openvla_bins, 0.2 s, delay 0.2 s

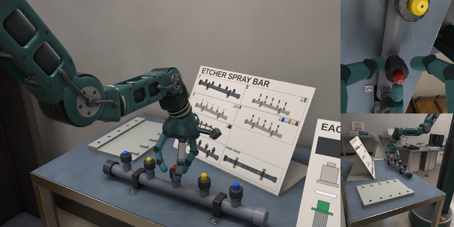R 13 147 894, -13 97 22, -79 3 -61, 41, tips 0 -29 153, 25 15 152, -25 14 153. Base. Camera 556, -6 -93 -37

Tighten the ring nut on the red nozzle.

128 128 128 128 128 128 69 128 129 128 127 127 128 129 128 128 128 128 128
